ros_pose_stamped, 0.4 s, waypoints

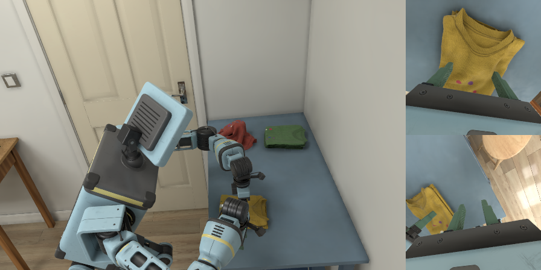R 513 -200 102, 8 16 -98, -36 -92 -18, 38. L 540 24 53, 0 -3 -100, 1 -100 3, 90. Base. Camera 468 -1009 1157, -5 82 -57, 99 -2 -11
right_pose: {position: {x: 0.5127, y: -0.2001, z: 0.1019}, orientation: {x: -0.979, y: 0.184, z: -0.027, w: 0.087}}
right_gripper: {position: 0.0378}
left_pose: {position: {x: 0.5404, y: 0.0239, z: 0.0527}, orientation: {x: 1.000, y: 0.007, z: 0.001, w: 0.013}}
left_gripper: {position: 0.0900}
base: {forward: 0.0000, left: 0.0000, turn_left: 0.000}

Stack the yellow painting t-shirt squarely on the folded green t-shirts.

right_pose: {position: {x: 0.5128, y: -0.1999, z: 0.1019}, orientation: {x: -0.979, y: 0.184, z: -0.027, w: 0.087}}
left_pose: {position: {x: 0.5549, y: 0.0520, z: 0.0657}, orientation: {x: 0.999, y: -0.005, z: 0.017, w: 0.048}}
left_gripper: {position: 0.0713}
base: {forward: 0.0005, left: 0.0001, turn_left: 0.000}
